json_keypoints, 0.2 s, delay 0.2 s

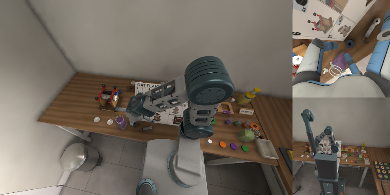R 296 302 117, 25 15 -96, -96 15 -23, 31, tips 0 -25 158, 124 0 138, 0 25 158, -124 0 138. Base. Head 10 55. Camera 11 176 763, 56 10 -82, 17 -98 0
{"arm": {"points": [265.9, 283.6, 231.3, 321.0, 297.8, 122.6, 271.9, 305.7, 110.7], "thumb": [0.0, -25.3, 157.5], "index": [123.6, 0.0, 138.1], "middle": [0.0, 24.9, 157.8], "ring": [-123.9, 0.0, 138.0]}, "base": [0.0, 0.0, 0.000], "head": [0.175, 0.961]}

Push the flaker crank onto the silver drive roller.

{"arm": {"points": [270.2, 209.6, 188.0, 302.0, 206.6, 69.4, 252.0, 219.3, 67.0], "thumb": [0.0, -25.6, 157.6], "index": [123.8, 0.0, 137.9], "middle": [0.0, 25.4, 158.0], "ring": [-124.4, 0.0, 137.7]}}
